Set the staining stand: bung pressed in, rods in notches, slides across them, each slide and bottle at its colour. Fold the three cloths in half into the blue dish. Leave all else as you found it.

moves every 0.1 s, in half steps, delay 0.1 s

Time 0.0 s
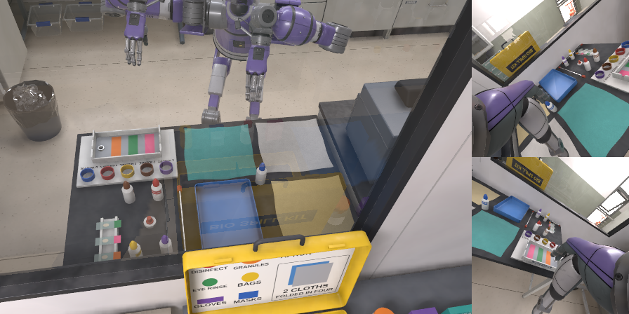C550 R428725561500600500488500401096t515488623i521606624m504606625r487607622e391719632 L525725521500600500512500599096t515512623i521394624m504394625r487393622e597703563

hold
B503500502
B511499506
B523498512
B536497517
B547497523
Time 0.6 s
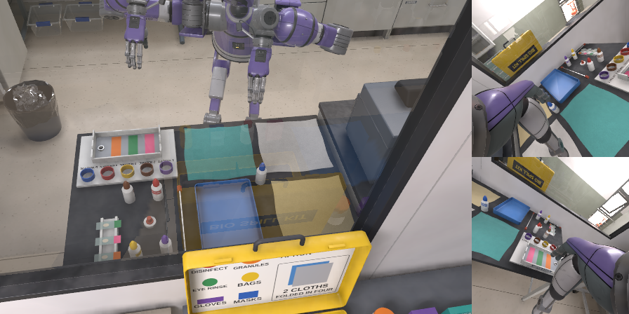C550 R429724554500600500491500400096t515488623i521606624m504606625r487607622e391719626 L527724516500600500510500600096t515512623i521394624m504394625r487393622e598703560

B556496528
B562496531
B566496533
B569496535
B569496535
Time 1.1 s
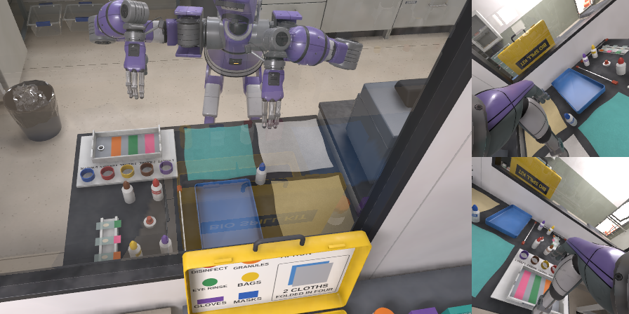C550 R436725514500600500501500400096t515488623i521606624m504606625r487607622e390719585 L537725487500600500499500600096t515512623i521394624m504394625r487393622e602703540

B566496533
B562496531
B555497528
B546497524
B538498520
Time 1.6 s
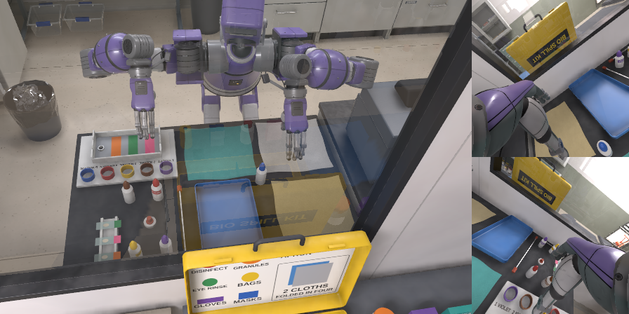C550 R448725473500600500512500401096t515488623i521606624m504606625r487607622e395719537 L551725458500600500488500599096t515512623i521394624m504394625r487393622e611703518

B527498514
B514499507
hold
hold
hold
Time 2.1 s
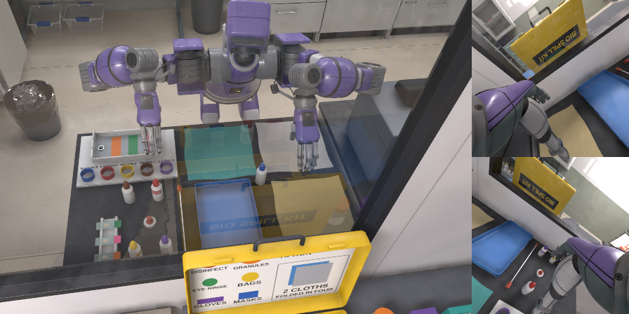C550 R453725462500600500516500401096t515488623i521606624m504606625r487607622e398719520 L557725450500600500484500599096t515512623i521394624m504394625r487393622e615703510

hold
hold
hold
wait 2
Ri501500500r500492501
Ri502500500m501500500r500462496
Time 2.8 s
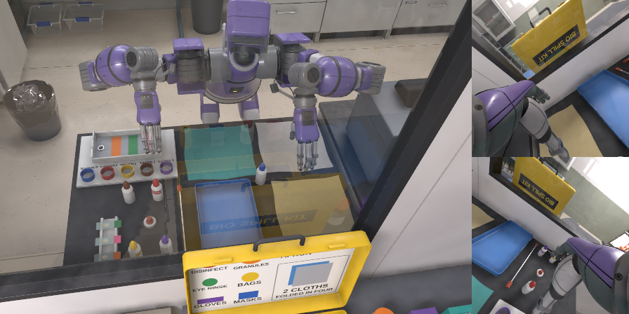C550 R453725462500600500516500401096t515488623i521606624m504606625r487606622e398719520 L557725450500600500484500599096t515512623i521394624m504394625r487393622e615703510

Rm502500500r502438471
Ri502500500m502500500r503449450
Rr503475455
Rr501496475
hold
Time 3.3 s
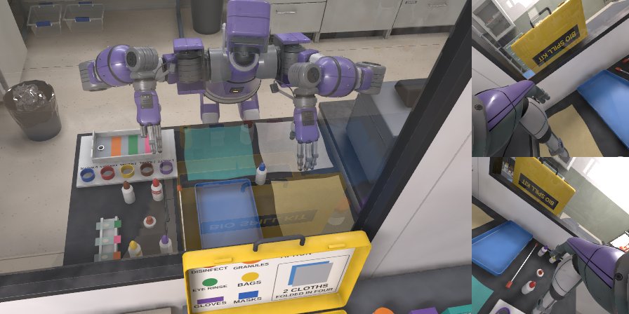C550 R453725462500600500516500401096t515488623i524605624m506606625r490539572e398719520 L557725450500600500484500599096t515512623i521394624m504394625r487393622e615703510

Rr500501496
R500504496500498500500t500505501i500491501m500494500
R498510486500496500500t500511501i500486501m500489500
R494520474500492500500t500511501i500487500m500488500
R492530464500486500500t500513500i500489500m500488500
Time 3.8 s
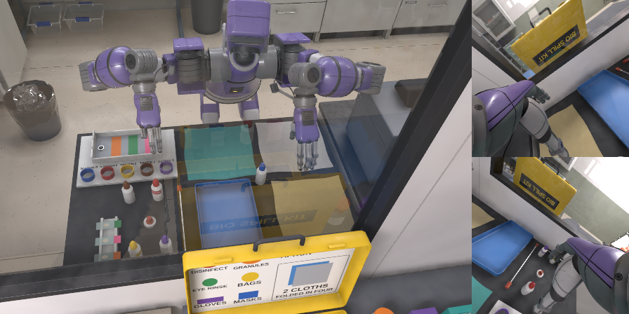C550 R453726460500600500518500402085t515496624i524593626m506598625r490540566e398720520 L557725450500600500484500599096t515512623i521394624m504394625r487393622e615703510

R490540452500482500500t500512500i500488500m500488500
R488546440500478500500t500512500i500488500m500488500
R486552434498476500500t500512500i500495500m500488500
R486554434498476500500t500509500i500495500m500495500
R486554432498476500500t500503500m500495500
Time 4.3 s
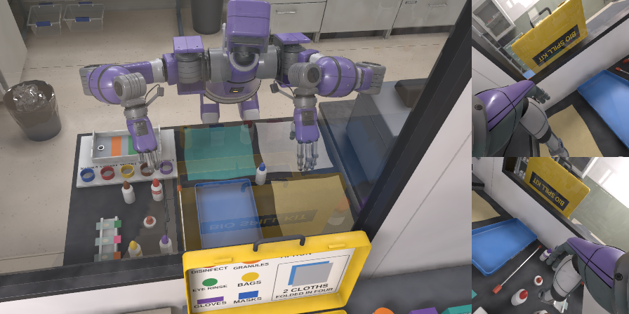C550 R450737446500600500535500407049t515514624i524579625m506579625r490540566e398723519 L557725450500600500484500599096t515512623i521394624m504394625r487393622e615703510

R488554432500476500500t500502500
R488556436498476500500t500505499i499497499m500496499r500500499
R490560444498476500500t500501500i500499500m500499500r500499500
R492566456498482500500r500499500
R494574468t500499500i500501500r500500501e504510490
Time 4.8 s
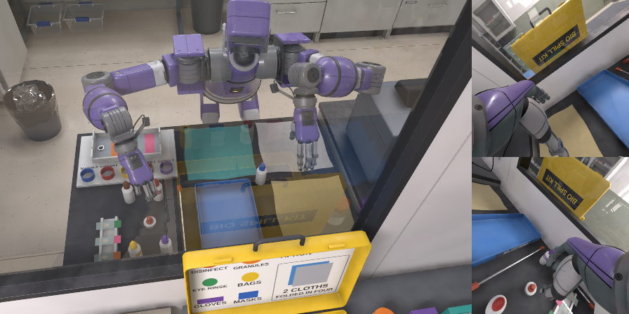C550 R447752430500600500555500416041t515519624i524574625m506575625r490540566e401726513 L557725450500600500484500599096t515512623i521394624m504394625r487393622e615703510

R496572482
R498564490
R500554496
R502540498
R502526500r500500499
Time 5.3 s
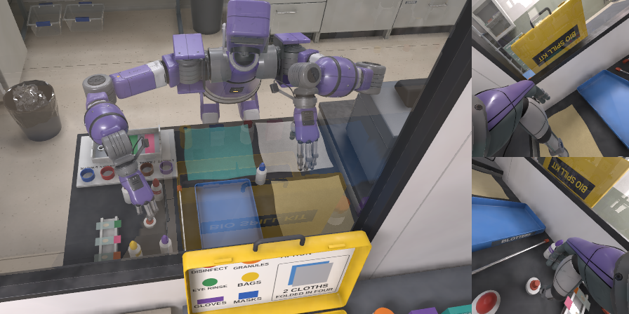C550 R446769426500600500556500417042t515518624i523575625m506575625r490540567e401729512 L557725450500600500484500599096t515512623i521394624m504394625r487393622e615703510

hold
hold
hold
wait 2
R500506500t500504500i500496500m500495500
R500512500
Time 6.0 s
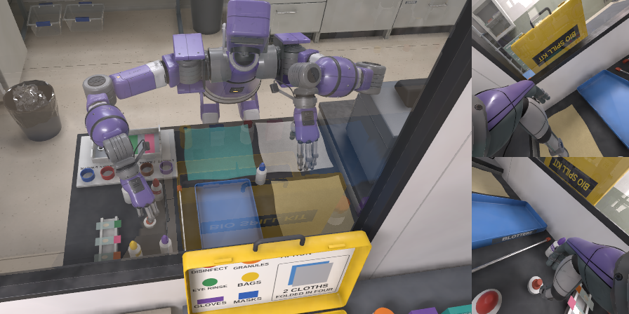C550 R447771426500600500556500417041t515519624i523575625m506575625r490540566e401730512 L557725450500600500484500599096t515512623i521394624m504394625r487393622e615703510

R498520500m500495500
R498524500t500499500i500501500m500499499
R500532500t500507499i500497500m500496499r500500499
R500534500t500501500i500499500m500499500r500500501
R500534502t500504500i500498500m500498500r499500500
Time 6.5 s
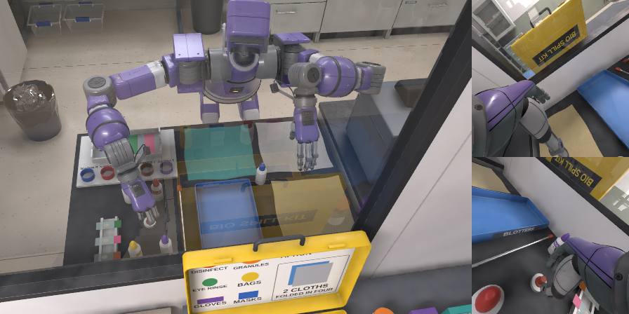C550 R446777426500600500556500417030t515525624i523570625m506568625r490540565e401731512 L557725450500600500484500599096t515512623i521394624m504394625r487393622e615703510

R498528502t501512497i499494499m500494498r500501498
R500522500t500501500i500499500m500499500r500501500
R500516500502500500500t499496501m500503501r500500501
hold
hold
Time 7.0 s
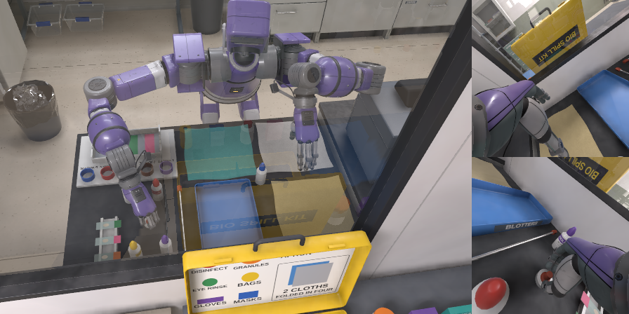C550 R446783426500600500556500417027t515526624i523568625m506568625r490541566e401733512 L557725450500600500484500599096t515512623i521394624m504394625r487393622e615703510

R500500500
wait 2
Rt500505500i500496500m500495500
hold
Rm500495500
Rt500504500i500496500m500495500
Rm500495500
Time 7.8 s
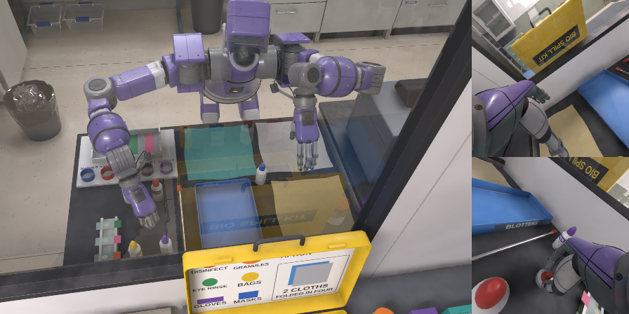C550 R446783426500600500556501417020t515529624i523565625m506564625r490540566e401733512 L557725450500600500484500599096t515512623i521394624m504394625r487393622e615703510

Rt500503500i500496500m500495500
Rt500504500i500496500m500495500
Rt500504500i500496500m500495500
Rt500502500i500496500m500497500
Rt500499500i500496500m500500499
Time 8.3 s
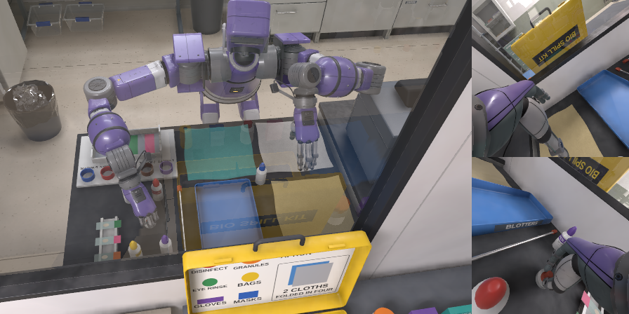C550 R446783426500600500556500417010t515534625i523559625m506557626r490540566e401733512 L557725450500600500484500599096t515512623i521394624m504394625r487393622e615703510

Ri500496500
Rt501507498i500499499m500496498
Rt502519494i499495498m500491497r500500497
Rt502523492i498493497m500490496
Rt502520493i498491497m499490496r500500497
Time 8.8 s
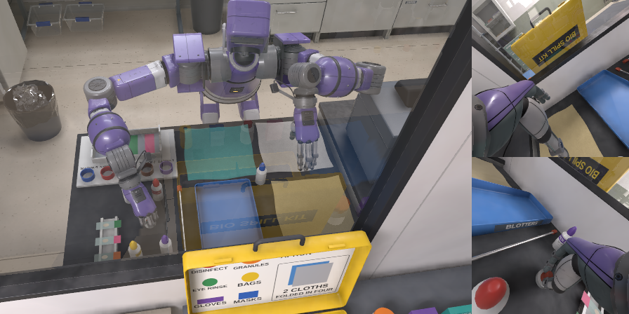C550 R446783426500600500556501417007t515535624i524557625m506556625r490540565e401733512 L557725450500600500484500599096t515512623i521394624m504394625r487393622e615703510

Ri498491496m499489495r500500497
Ri498490496
Rt501520492r500500497
hold
Rt501521492r500501497
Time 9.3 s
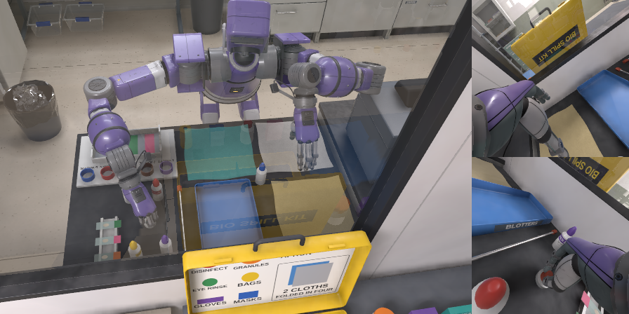C550 R446783426500600500556500417005t516536624i524557625m506555625r490540560e401733512 L557725450500600500484500599096t515512623i521394624m504394625r487393622e615703510

Rm499489494r500501497
Rt502522491i498490496
Rm499488494r500501498
Rt502523491i498489496
Rr500501499
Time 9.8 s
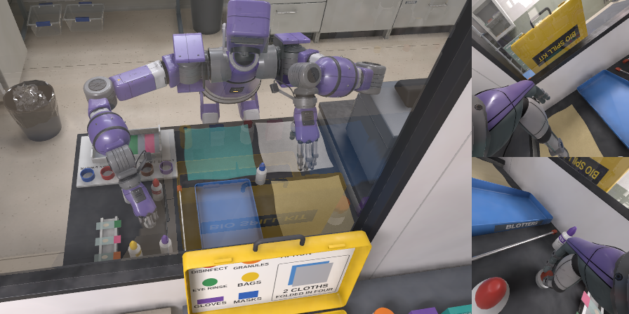C550 R446783426500600500556500417005t516536624i524557625m506555625r490542556e401733512 L557725450500600500484500599096t515512623i521394624m504394625r487393622e615703510

Rr500501500
Rt501522491
R500500500
R500496500
R500492500
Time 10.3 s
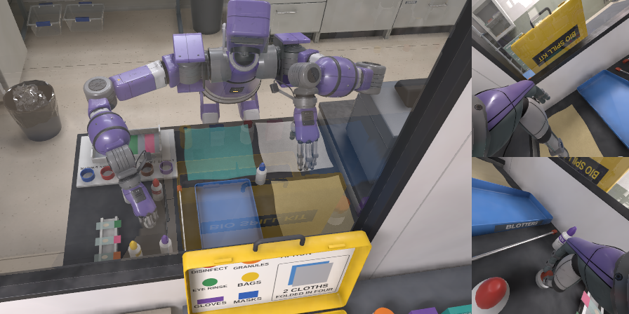C550 R446783426500600500556501417004t515536624i524557625m506555625r490543556e401733512 L557725450500600500484500599096t515512623i521394624m504394625r487393622e615703510

R500488500
R500486500
R500484500
R500486498
R500490500
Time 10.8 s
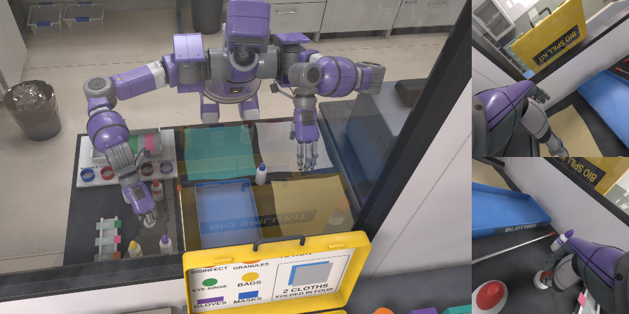C550 R446780426500600500556500417004t515537624i524557625m506555625r490543556e401732512 L557725450500600500484500599096t515512623i521394624m504394625r487393622e615703510

R500494500
hold
hold
hold
R500488500
R500474500
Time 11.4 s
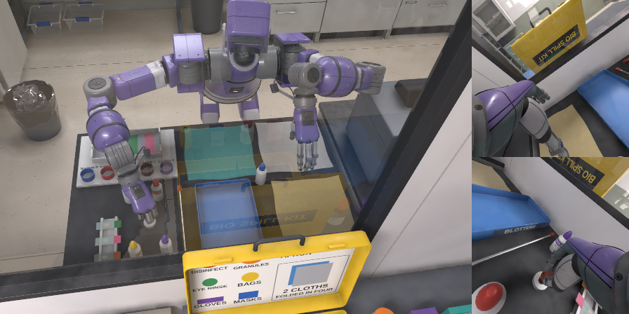C550 R446778426500600501556501417004t515537624i524557625m506555625r490543556e401732512 L557725450500600500484500599096t515512623i521394624m504394625r487393622e615703510

R500456500
R500444500
R500428500t501521491i497489495m500487493e502480496
R498420504e502476496
R492424512
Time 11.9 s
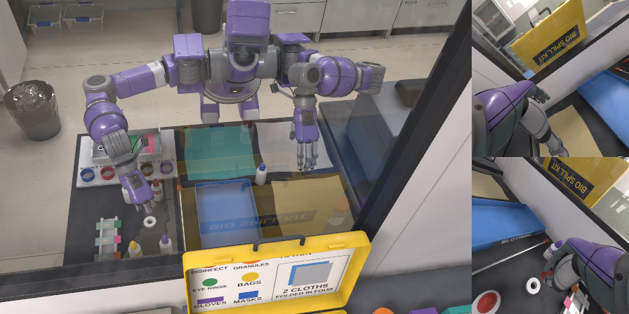C550 R446764426500600500556500417005t515536624i524556625m507555625r490543556e401729512 L557725450500600500484500599096t515512623i521394624m504394625r487393622e615703510

R484440522
R472454536t501523491
R460472550
R452486562t501524490
R448496568t502526489i497488495m497486492
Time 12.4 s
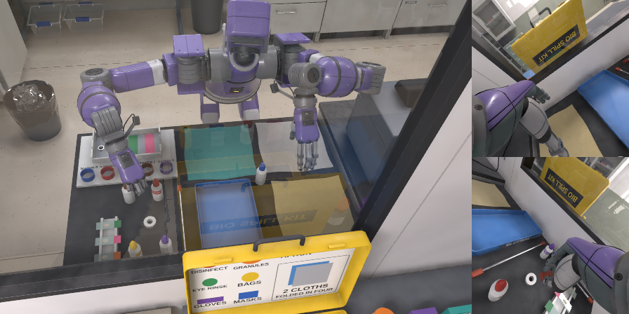C550 R439752435500600500556500417005t516536624i524556625m508555625r490543556e398726517 L557725450500600500484500599096t515512623i521394624m504394625r487393622e615703510

R444502572
R444502572
R446500572
R444500572
R444504572t502522491i498488495m501488493e492512578
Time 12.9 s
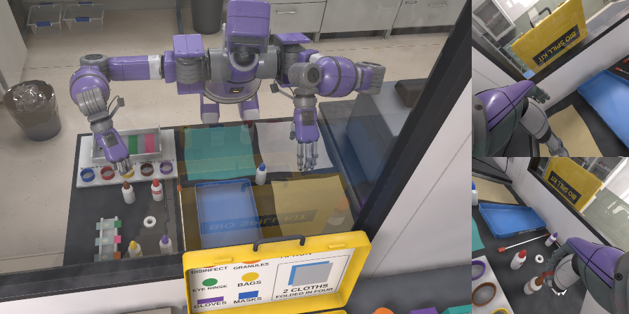C550 R425752454500600500556500417003t515537624i523557625m504554624r490543556e392727538 L557725450500600500484500599096t515512623i521394624m504394625r487393622e615703510

R448506572t502524490i498487495m501487493
R450508572t501522491i498488495m502489494
R450512574t500515494i498490496m502494497
R450512574t500513495i496486495m501500500
R450514576i496485494
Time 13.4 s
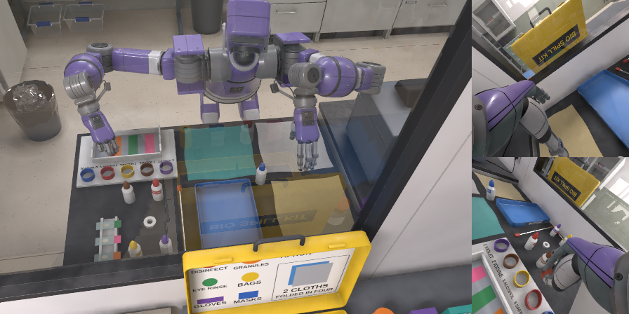C550 R411754473500600500556500417000t516539623i525559626m506548622r490543556e392730558 L557725450500600500484500599096t515512623i521394624m504394625r487393622e615703510

R450514574
R452512574e518518560
R452514574t499515494i495484493
R454518570t500516493
R462532556t500518493i495483493m500498500
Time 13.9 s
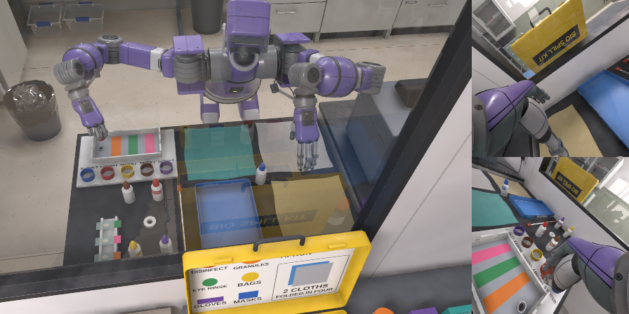C550 R399757492500600500556500417000t516539623i525559626m505548622r490543556e396734576 L557725450500600500484500599096t515512623i521394624m504394625r487393622e615703510

R472546540t500519492i496481492m500498499
R484556522
R494556508t500520491i495480491e508518512
R500548500t503523490i495486495m500493497e506520508
R500534500i496485494m500494497
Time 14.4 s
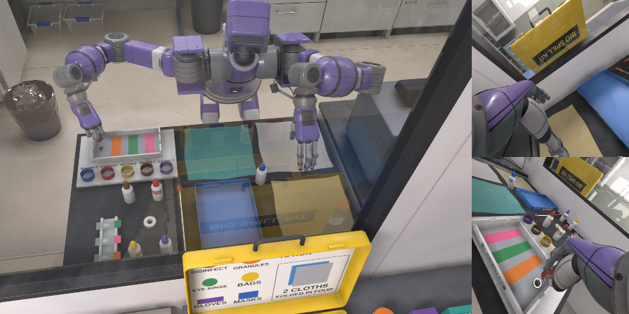C550 R394770500500600500556500417000t515540623i523560626m505548621r490543556e400737585 L557725450500600500484500599096t515512623i521394624m504394625r487393622e615703510

R500518500t502524489i498482493
R500506500
Rt499515494i497485495m501498500
R500500500t500514495
hold
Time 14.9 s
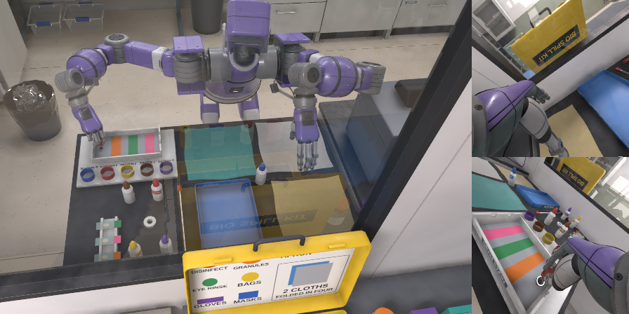C550 R394773500500600500556500417000t517541623i525561626m505547622r490543556e401739585 L557725450500600500484500599096t515512623i521394624m504394625r487393622e615703510

Rt499514494m500499499
hold
Rt498515493i496484494
hold
R500500500498500498500
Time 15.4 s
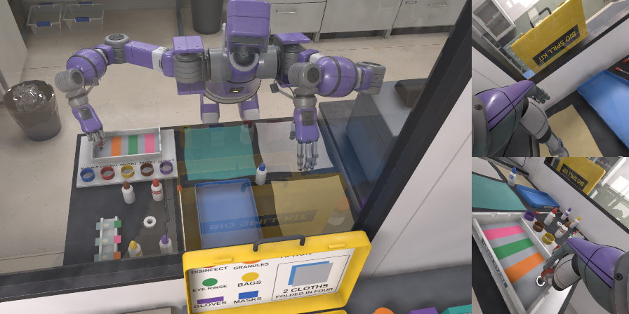C550 R394773500500600500556500417000t517541623i525561626m505547622r490543556e401739585 L557725450500600500484500599096t515512623i521394624m504394625r487393622e615703510

R500502500498502498500
R498502502498506498500
R498502502498506496500
R498504502496508494500
R498506502496510494500
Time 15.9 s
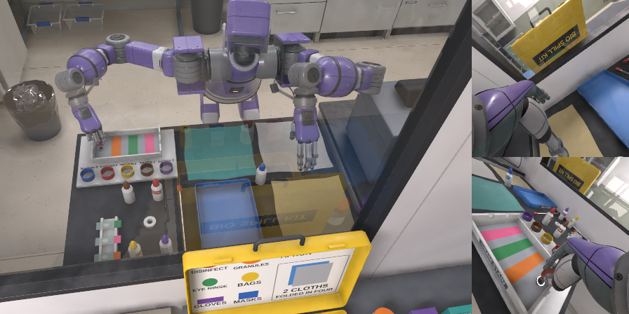C550 R393774500503600499553497415000t517541623i525561626m505547622r490543556e402740586 L557725450500600500484500599096t515512623i521394624m504394625r487393622e615703510

R498506502496510496500
R498506502496510496500
R498506502494510494500
R498504504494510494500
R498504504496510494500t497515494
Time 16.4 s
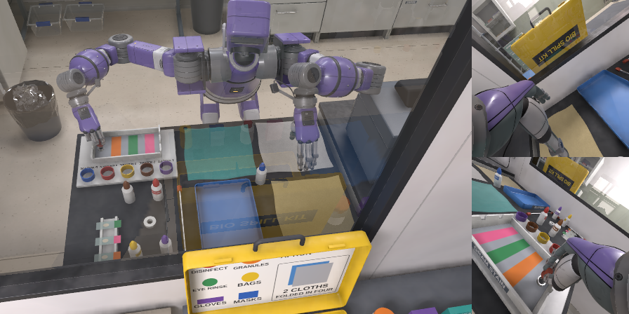C550 R393775500507600494545491411000t517541623i525561626m505547622r490543556e404742589 L557725450500600500484500599096t515512623i521394624m504394625r487393622e615703510

R498506502496510494500
R498506502496510496500
R498504502496508496500
R498502502498506496500
R498502502498504498500t498516493i496484494m500498499
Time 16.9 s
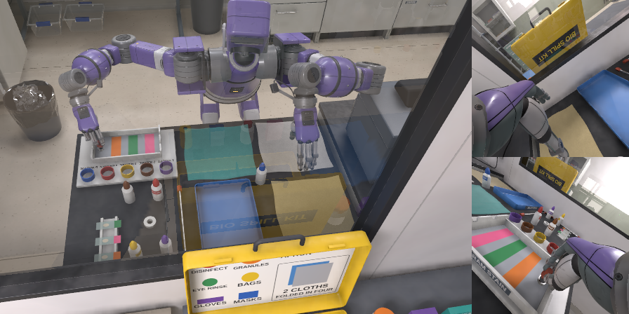C550 R393776501511599490537486408000t516541623i525561626m505547622r490543556e406744592 L557725450500600500484500599096t515512623i521394624m504394625r487393622e615703510

hold
Rt498517493i496483494
Rt498518493m500497499
hold
Rt502520491m500494497
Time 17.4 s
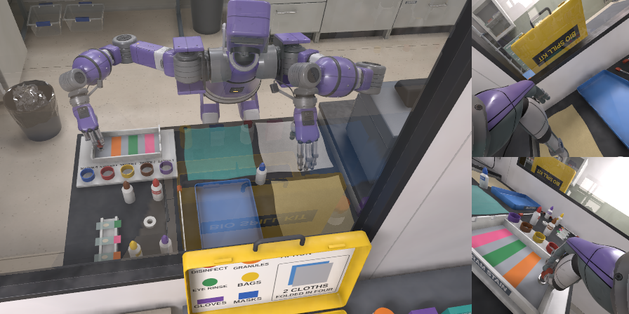C550 R393776501511599489536486408000t515541623i527559626m505548622r490543556e406744593 L557725450500600500484500599096t515512623i521394624m504394625r487393622e615703510

Rt502516493i495487495m500496498
hold
R500502500
R500504500
R500506500
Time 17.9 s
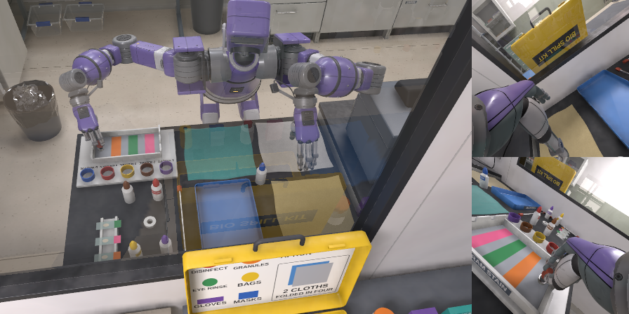C550 R393777501511599489536486408000t515542623i525561626m505547622r490543556e406744593 L557725450500600500484500599096t515512623i521394624m504394625r487393622e615703510

R500508500
R500508500
R500506500
R500506500
R500506500
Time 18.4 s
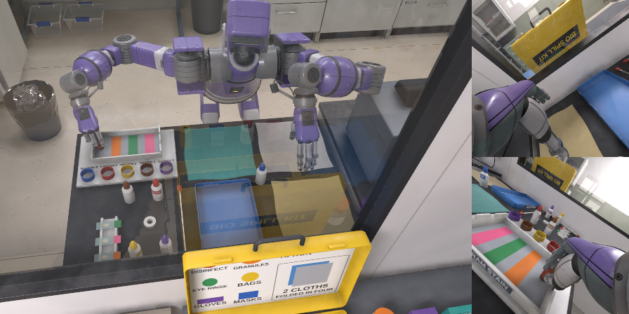C550 R393778501511599489536486408000t515542623i525561626m505547622r490543556e407745593 L557725450500600500484500599096t515512623i521394624m504394625r487393622e615703510

R500506500
R502506500
R500506498
R500506498
R500508500t502519492i496484494m501496498
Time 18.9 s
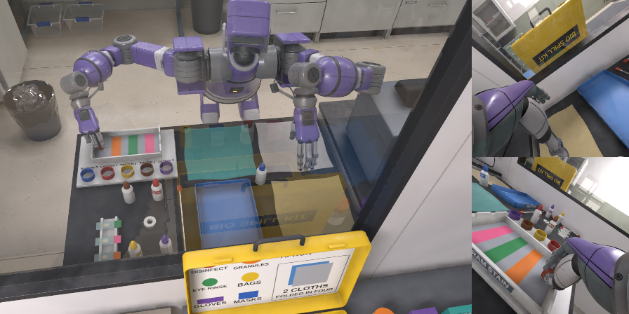C550 R393780501511599489536485408000t515541623i525561626m505547622r490543556e407745593 L557725450500600500484500599096t515512623i521394624m504394625r487393622e615703510

R500500500t502521491i496483494m500495498
Rt502523489i496482493m500494497
hold
hold
hold
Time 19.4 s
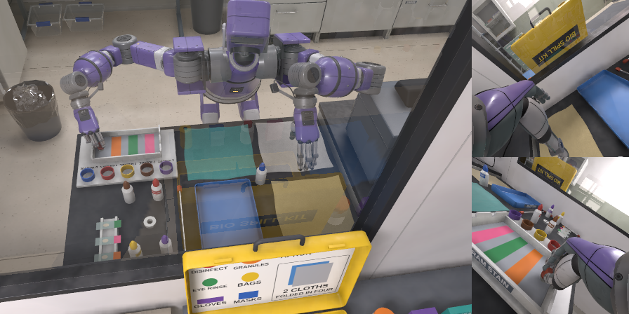C550 R392780501511599489536486408000t516542623i527560626m506547622r490543556e407745593 L557725450500600500484500599096t515512623i521394624m504394625r487393622e615703510

hold
R502502500
R502508500
R502512500
R502514500
R502516500
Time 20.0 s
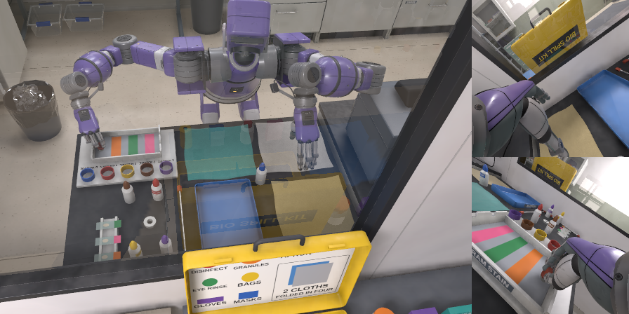C550 R392780501511599488535485408000t516542623i527560626m506546622r490543556e407745593 L557725450500600500484500599096t515512623i521394624m504394625r487393622e615703510

R502518500
hold
hold
R500518498
hold
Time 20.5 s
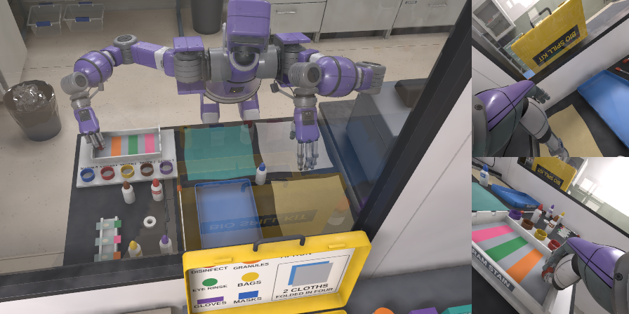C550 R393780501511599488535485408000t516542623i527560626m506546621r490543556e407745593 L557725450500600500484500599096t515512623i521394624m504394625r487393622e615703510

hold
R502518498
hold
R502520498
hold
R502518498
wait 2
R500508498
R502514498
hold
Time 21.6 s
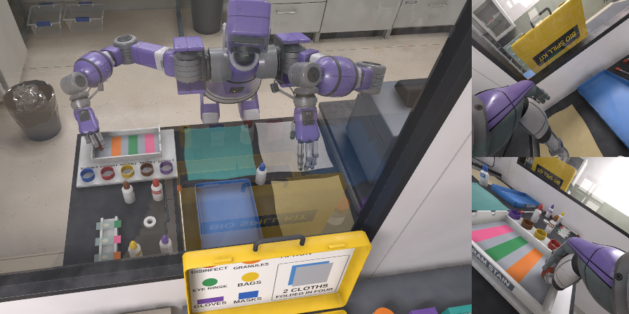C550 R392780501512599488535485408000t516543623i527560626m506546622r490543556e407745593 L557725450500600500484500599096t515512623i521394624m504394625r487393622e615703510

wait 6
R502512498
R502510498
R502508498
hold
R502506498
R502504498
R502502498
R504500498
hold
